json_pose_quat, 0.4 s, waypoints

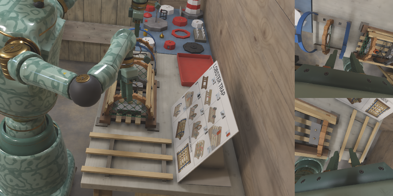R 470 -185 182, 13 -22 -97, 51 -82 26, 32. L 479 271 220, 0 0 -100, 0 -100 0, 40. Base. Camera 506 -1212 956, 3 80 -60, 100 3 9
{"right": {"position": [0.470, -0.185, 0.182], "rotation": [0.124, 0.953, 0.273, 0.035], "gripper": 0.032}, "left": {"position": [0.479, 0.271, 0.220], "rotation": [0.001, -1.000, -0.001, 0.000], "gripper": 0.040}, "base": [0.000, 0.000, 0.000]}

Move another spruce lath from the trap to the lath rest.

{"right": {"position": [0.486, -0.116, 0.189], "rotation": [0.197, 0.866, 0.448, 0.104], "gripper": 0.020}, "left": {"position": [0.478, 0.271, 0.220], "rotation": [0.001, -1.000, 0.000, 0.000]}}
